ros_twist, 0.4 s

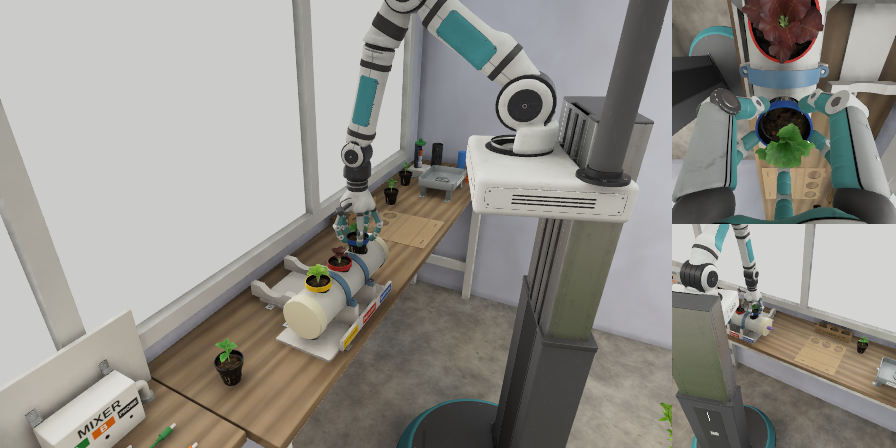R 452 -75 194, 0 1 -100, 32 -95 -1, 64, tips 0 -40 146, 38 -12 146, 24 32 146, -23 32 146, -38 -12 146. Base. Camera 252 1023 785, 21 -87 -44, -97 -22 -3

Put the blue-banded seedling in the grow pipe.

twist: {linear: {x: -0.001, y: 0.001, z: -0.056}, angular: {x: -0.02, y: 0.00, z: -0.02}}
gripper: {position: 0.049}
thumb: {thumb_x: 0.000, thumb_y: 0.000, thumb_z: 0.000}
index: {index_x: 0.000, index_y: 0.000, index_z: 0.000}
middle: {middle_x: 0.000, middle_y: 0.000, middle_z: 0.000}
ring: {ring_x: 0.000, ring_y: 0.000, ring_z: 0.000}
little: {little_x: 0.000, little_y: 0.000, little_z: 0.000}
cmd_vel: {linear: {x: 0.000, y: 0.000}, angular: {z: 0.000}}
